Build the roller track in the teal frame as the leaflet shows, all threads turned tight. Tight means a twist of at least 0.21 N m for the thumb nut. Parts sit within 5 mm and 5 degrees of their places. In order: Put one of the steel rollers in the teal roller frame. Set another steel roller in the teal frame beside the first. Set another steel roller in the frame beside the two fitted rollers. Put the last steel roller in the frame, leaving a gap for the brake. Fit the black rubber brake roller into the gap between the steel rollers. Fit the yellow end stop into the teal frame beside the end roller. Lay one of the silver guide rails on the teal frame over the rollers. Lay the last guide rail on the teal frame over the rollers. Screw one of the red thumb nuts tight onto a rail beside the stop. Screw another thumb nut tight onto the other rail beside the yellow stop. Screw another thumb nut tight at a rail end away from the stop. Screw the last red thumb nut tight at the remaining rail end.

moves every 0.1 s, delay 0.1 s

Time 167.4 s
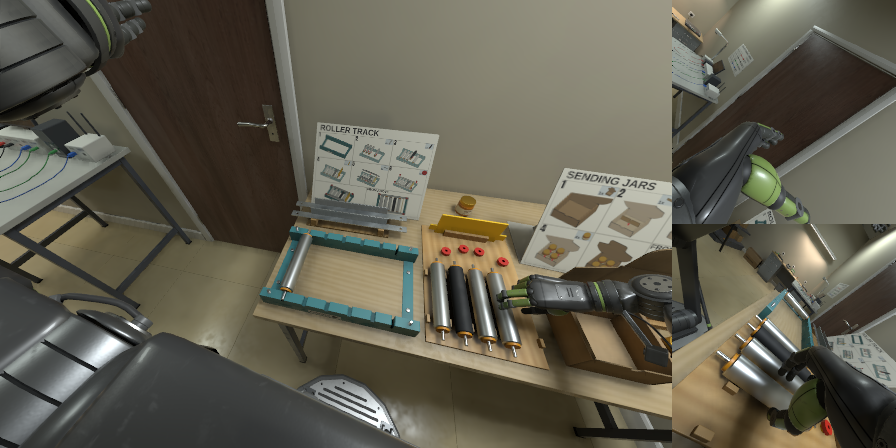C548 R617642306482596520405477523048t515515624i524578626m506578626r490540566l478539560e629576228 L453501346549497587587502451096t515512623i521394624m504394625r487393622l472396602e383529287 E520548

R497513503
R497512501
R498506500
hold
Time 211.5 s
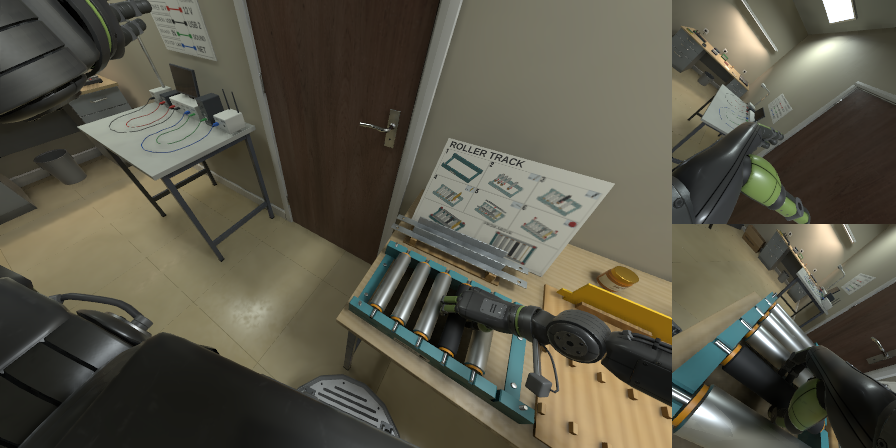C548 R580643301502598521420489560040t515519624i524576625m506571624r490540559l478541553e633562223 L453501346549497587587502451096t515512623i521394624m504394625r487393622l472396602e383529288 E520548

Rm500511501r500500503
Rt500496500m500512501r500500502l500500503
R500499498m500512501r500500502l500500502
R500492497t500495501m500512502r500500502
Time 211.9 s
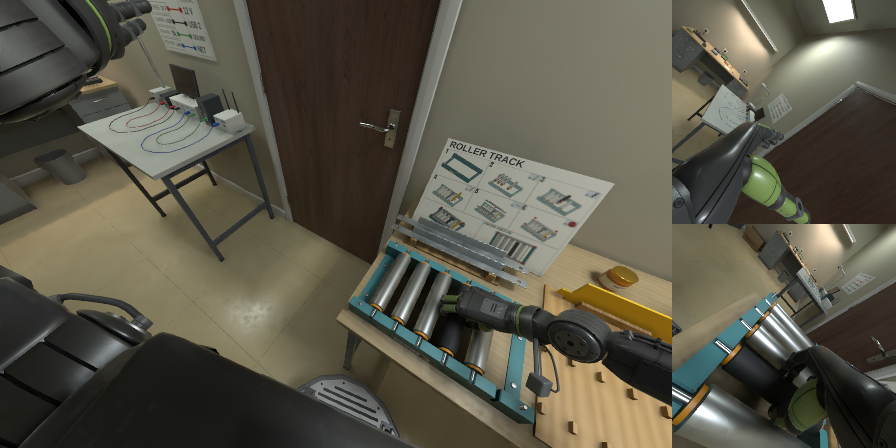C548 R580643300502598521420489560043t515518624i524576625m506576624r490540563l478540558e633562222 L453501346549497587587502451096t515512623i521394624m504394625r487393622l472396602e383529288 E520548

R499485496m501509502r500500502
R499477496t500500501m501500501r500500502
R506473497500503500500t500502500m500493500
R518473498501508500500t500503500m500492499
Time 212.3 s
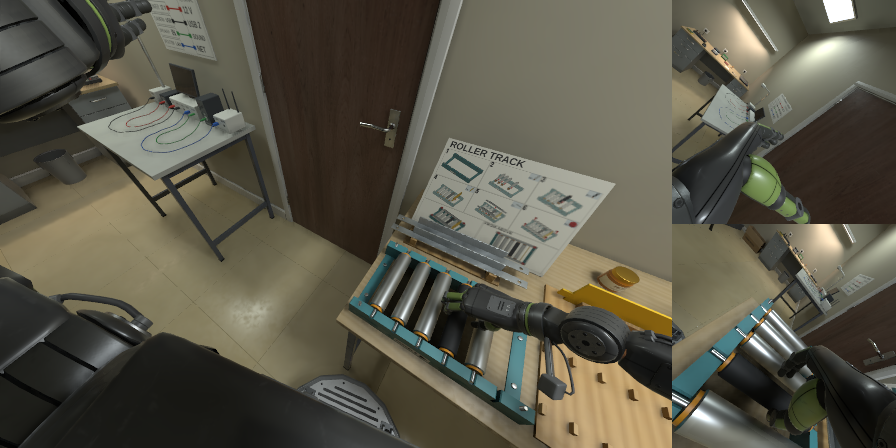C548 R581634299503598521421489561049t515515625i524576625m507582626r490540566l478539559e634559217 L453501346549497587587502451096t515512623i521394624m504394625r487393622l472396602e383529287 E520548

R530479499502513500500
R539488501503516500500
R543494502503517500500
R544496501503518500500
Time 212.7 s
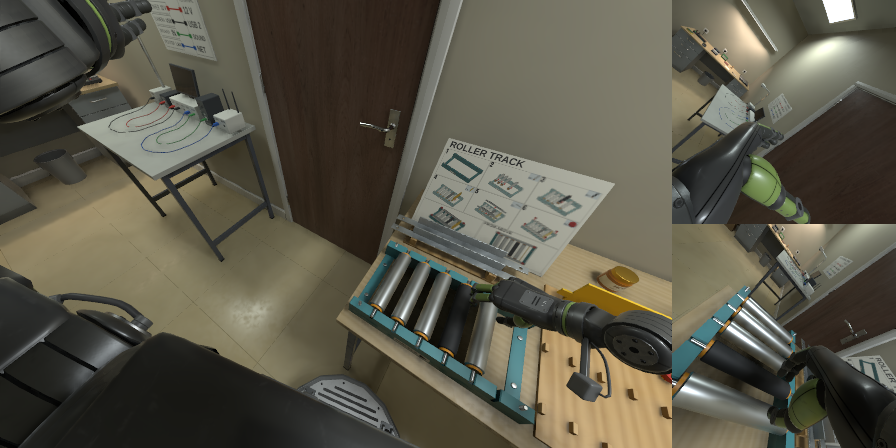C548 R596628299507597524437486576044t515517625i524576625m507577625r490540566l478539559e633556206 L453501346549497587587502451096t515512623i521394624m504394625r487393622l472396602e383529288 E520548

R543496501503519500500
R543495502504519500500
R543495502504518500500
R543495502503518500500
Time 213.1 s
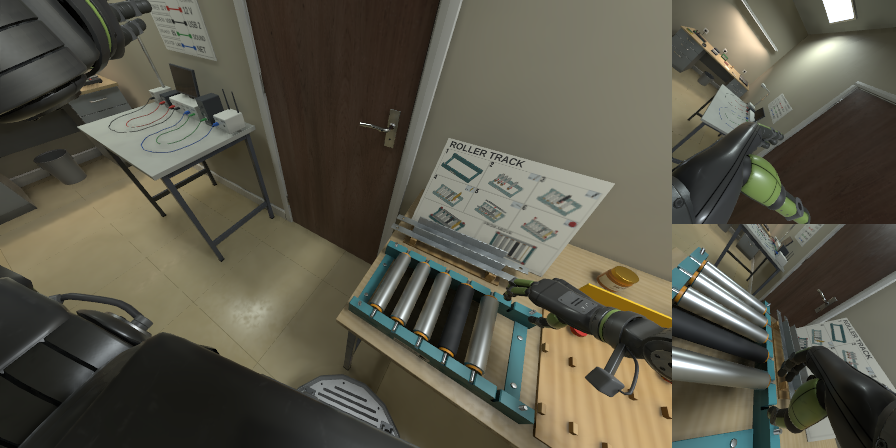C548 R615626300514596526460482590044t515517625i524576625m507577625r490540566l478539559e632555199 L453501346549497587587502451096t515512623i521394624m504394625r487393622l472396602e383529288 E520548

R543496502503518499500
R543496502503518499500
R543495502502518500500
R543495502501519500500
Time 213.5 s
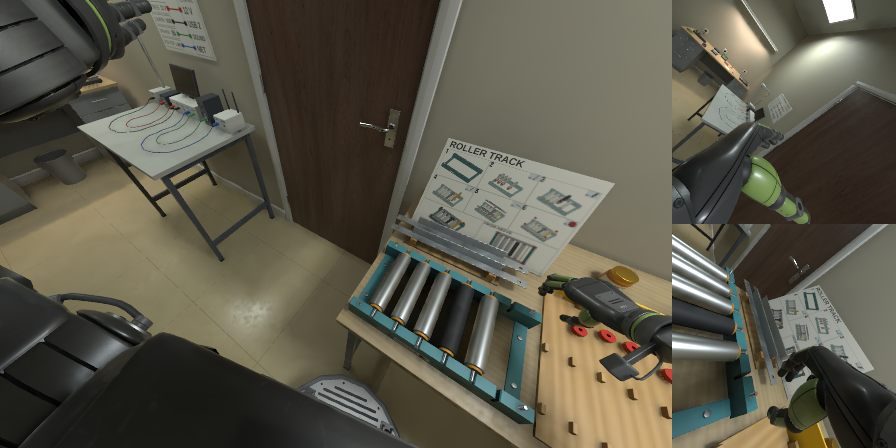C548 R634625300521595525485478596044t515517625i524576625m507577625r490540566l478539559e631555196 L453501346549497587587502451096t515512623i521394624m504394625r487393622l472396602e383529288 E520548

R542495503500519500500
R541495504499519500500
R541494503498518500500
R540494503497518501500
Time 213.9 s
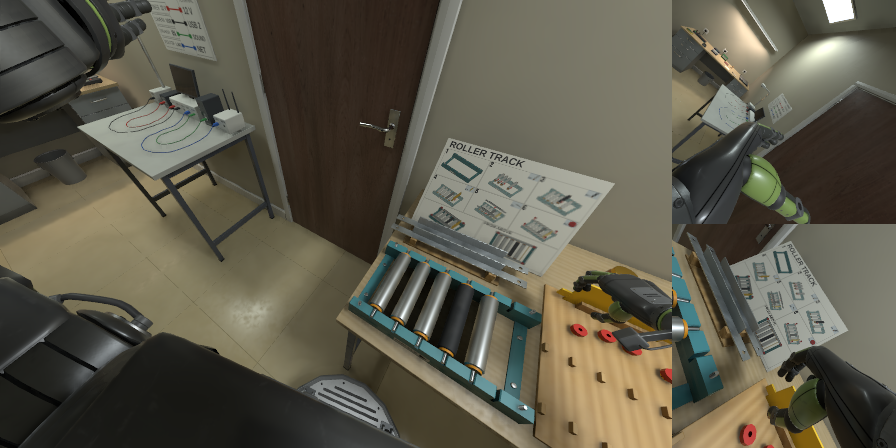C548 R653623301526595517513479597044t515517625i524576625m507577625r490540566l478539559e632555199 L453501346549497587587502451096t515512623i521394624m504394625r487393622l472396602e383529288 E520548

R538495504495518501500e504499517
R536495504493518501500e504498521
R535495504493517501500e504498523
R533496503492516501500e503498525
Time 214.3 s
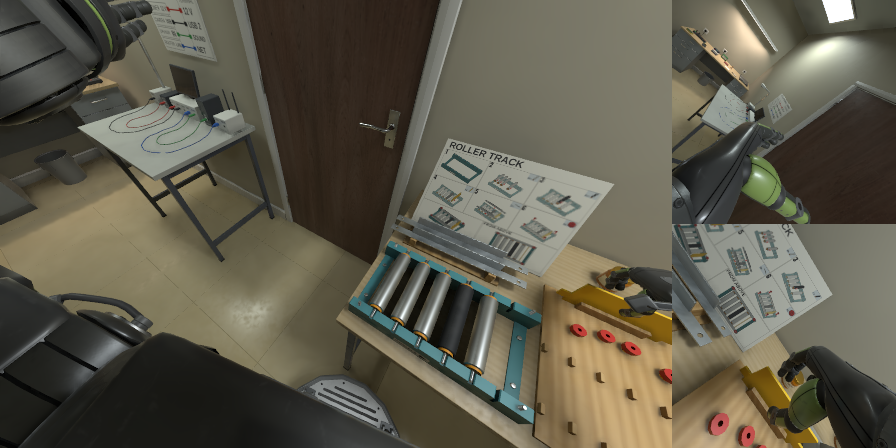C548 R669622301525597501539488592044t515517625i524576625m507577625r490540566l478539559e633555208 L453501346549497587587502451096t515512623i521394624m504394625r487393622l472396602e382529288 E520548

R529495502493514501500
R525495502494512501500
R520497501495510501500
R513497501496507500500
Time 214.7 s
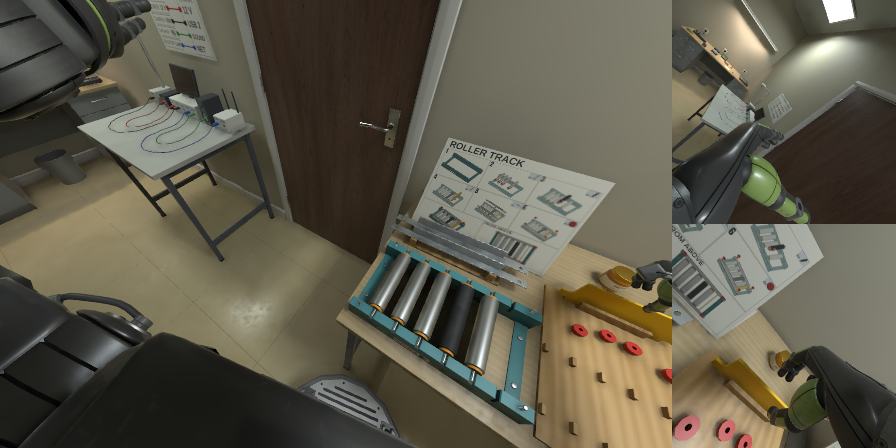C548 R680620302521597488555498583044t515517625i524576625m507577625r490540566l478539559e634554217 L453501346549497587587502451096t515512623i521394624m504394625r487393622l472396602e382529287 E520548

R507497501498504500500
R503498500499502500500
R501499499
R500499499
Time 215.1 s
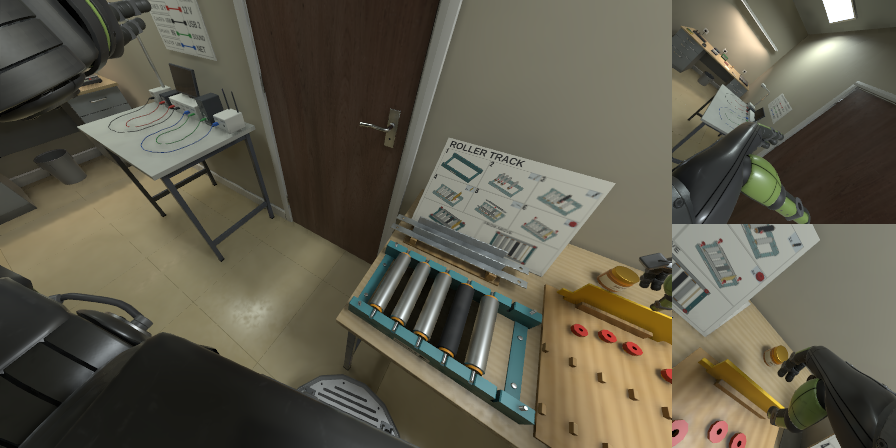C548 R682620302521597485559500581044t515517625i524576625m507577625r490540566l478539559e634554220 L453501346549497587587502451096t515512623i521394624m504394625r487393622l472396602e383529287 E520548

hold
hold
R499508499t500505500i500495500m500495500
R498517498
R499521497500501500500t500505500i500495500m500495500
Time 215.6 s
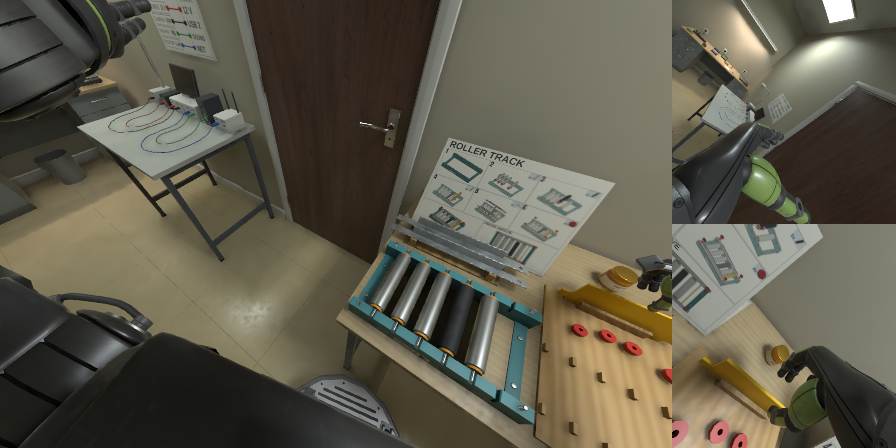C548 R682624302521597485558500581037t515520625i524572625m507573625r490540566l478539559e634555221 L453501346549497587587502451096t515512623i521394624m504394625r487393622l472396602e383529287 E520548

R501520497t500505500i500495500m500495500
R502517497t500501500i499500500m499500500
R502514497t500508498i499496499m500497499r500500499
R502512497t500501499i500499500m499500500r500500501
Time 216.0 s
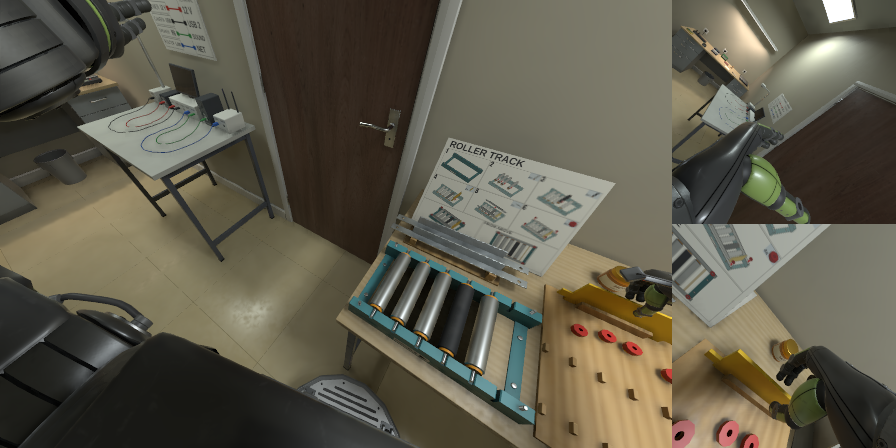C548 R683632301521597484559500581030t515525624i523569625m506570625r490540566l478539559e633558222 L453501346549497587587502451096t515512623i521394624m504394625r487393622l472396602e382529287 E520548

R501509498t500509498i500496499m500496499r500500499
R500505498t501514497i500493499m500493498r500500497l501500497
Rt502518495i499492498m500491497
Rt500494502i500503501m500502501r500500501l500500501
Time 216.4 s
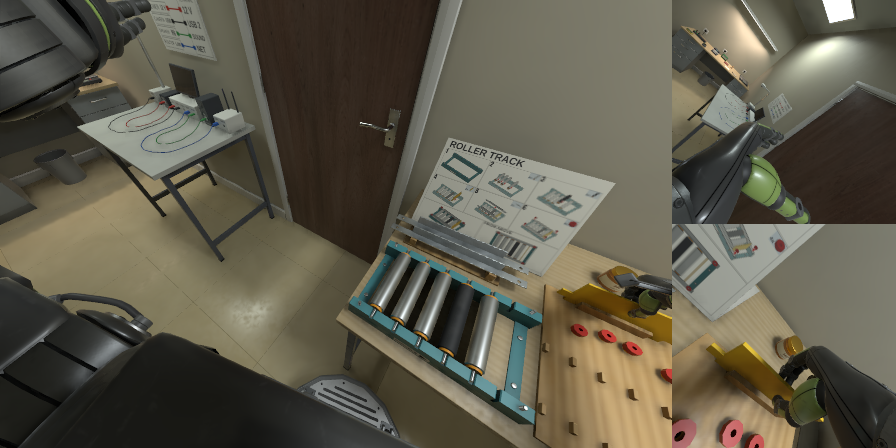C548 R684635300521597484559500581008t516539621i523562624m506563623r490540563l479539557e633559223 L453501346549497587587502451096t515512623i521394624m504394625r487393622l472396602e382529287 E520548

Rm500505502l500500502
Rt499486504
Rt499494501l500500501
R499498500
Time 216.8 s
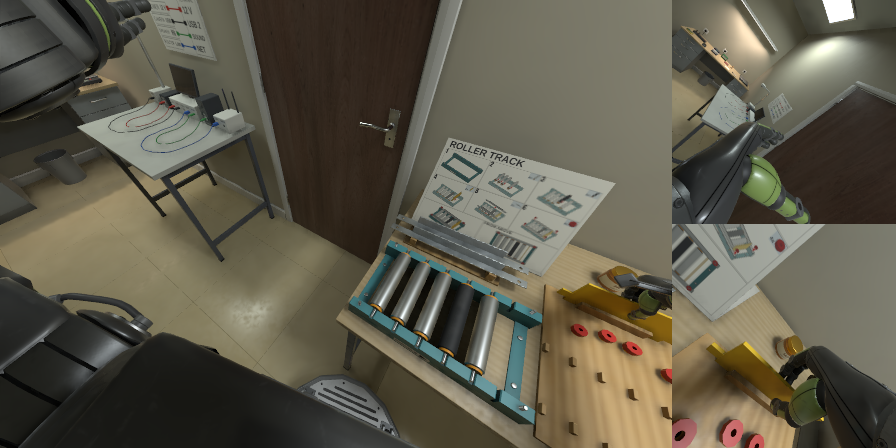C548 R684635300521597484559500581026t515527625i523568625m506567625r490540565l479539559e633559223 L453501346549497587587502451096t515512623i521394624m504394625r487393622l472396602e382529287 E520548

hold
R499498500
hold
hold
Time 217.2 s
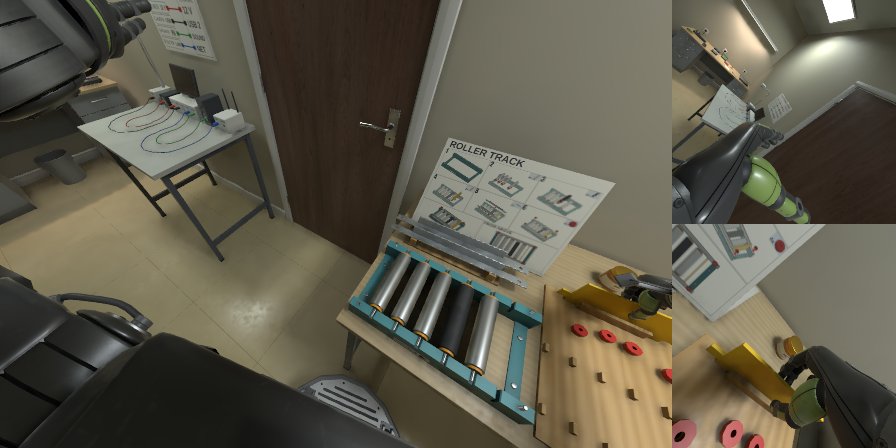C548 R684635300521597484559500581026t515526625i523568625m506568625r490540566l478539559e633559223 L453501346549497587587502451096t515512623i521394624m504394625r487393622l472396602e382529287 E520548

hold
R500498500t500506500i500495500m500496501
R500498501
Rt500506500i500495500m500495500
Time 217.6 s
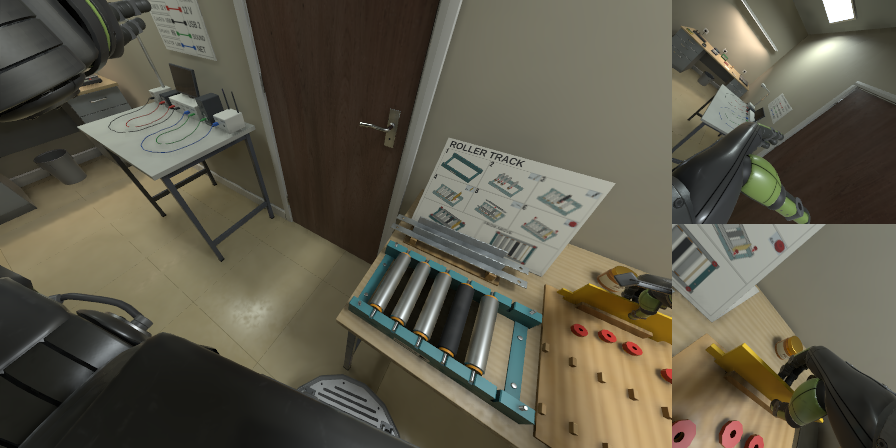C548 R684635301521597484559500581019t515530625i523564625m506565626r490540566l478539559e633559223 L453501346549497587587502451096t515512623i521394624m504394625r487393622l472396602e382529287 E520548

Rt500505500i500495500m500494500
Rt500505500i500495500m500494500
Rt500505500i500495500m500495500
Rt500505500i500495500m500494500
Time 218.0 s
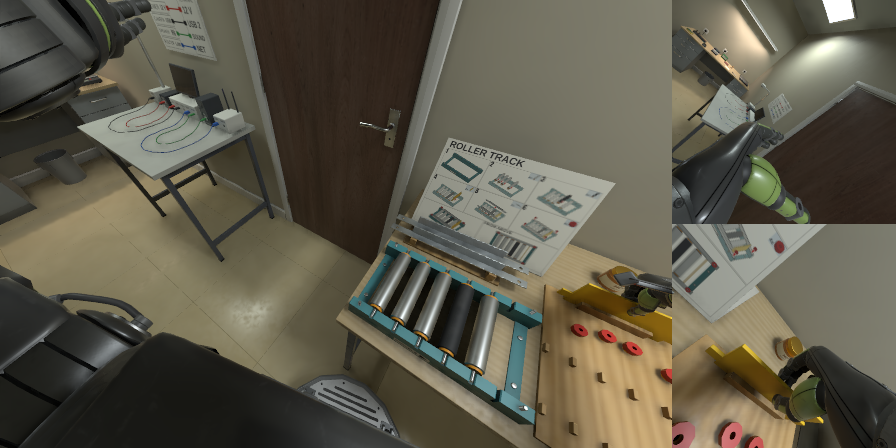C548 R684635301521597484559500581007t515536625i523558625m506558626r490540566l478539559e633559223 L453501346549497587587502451096t515512623i521394624m504394625r487393622l472396602e382529287 E520548

Rt500505500i500495500m500494500
Ri500494500m500494500
Rt500505498i500498499m500497498
Rt501513495i499495497m500495496r500501498l500500498
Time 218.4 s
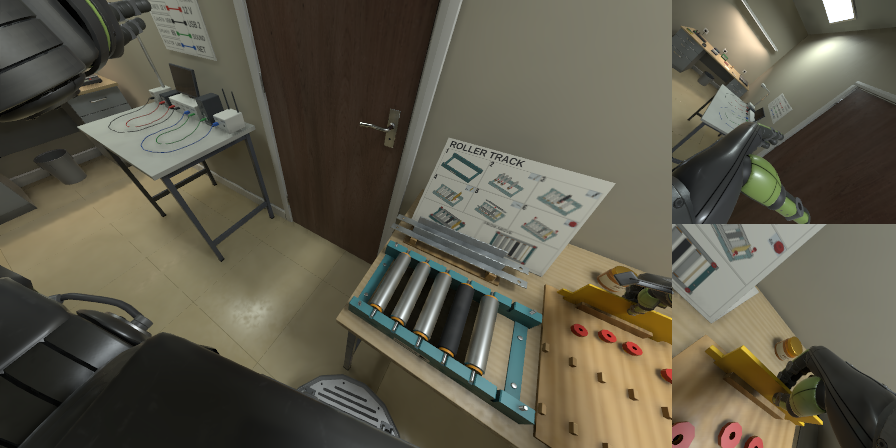C548 R684634301521597485559500581003t515537625i524555626m506554627r490540566l478539559e633559223 L453501346549497587587502451096t515512623i521394624m504394625r487393622l472396602e383529287 E520548

Rt502521492i498493496m499492495r500500497l501500497
Rt502522491i498491496m499491495
Rt502520492m499490495r500500497l501501497
Rr500500497
Rl500500498
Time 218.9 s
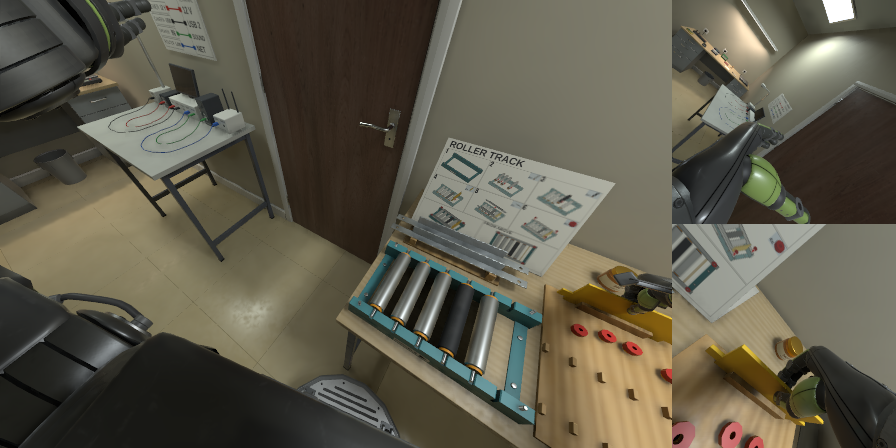C548 R684635301521597484559500581001t515539624i524555625m506555625r490540562l479540556e633559223 L453501346549497587587502451096t515512623i521394624m504394625r487393622l472396602e382529287 E520548

R499497499r500500497l500500498
R499491499
R499483500r500501497l500501498
R498473500500499500500
